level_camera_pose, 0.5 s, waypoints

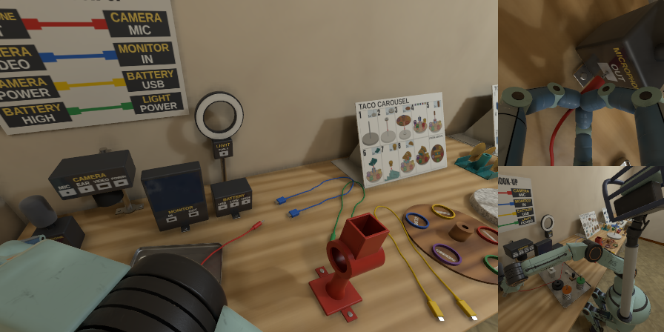R -456 451 267, -16 81 56, 73 -29 62, 1, tips 0 -8 133, 6 4 130, -7 8 134. Base. Camera 487, 0 56 83, 100 0 0
R386613317484581556573471562001t500500500i500500500m500500500 B500500500

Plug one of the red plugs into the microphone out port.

R384612321484581556573471562000t500510493i494496495m512489489
